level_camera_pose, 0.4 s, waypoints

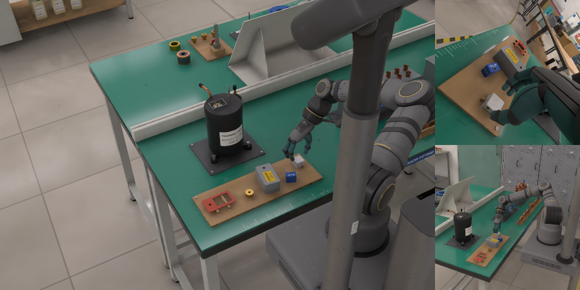R 177 1054 1149, 0 100 0, -89 0 -45, 39, tips 13 14 105, 20 65 105, 5 65 105. Base. Camera 1099, -5 66 75, 100 7 0
R544764537500600500411500455039t500500500i500500500m500500500 B500500500

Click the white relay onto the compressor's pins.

R544769537500600500411500455039t500501500m500499500
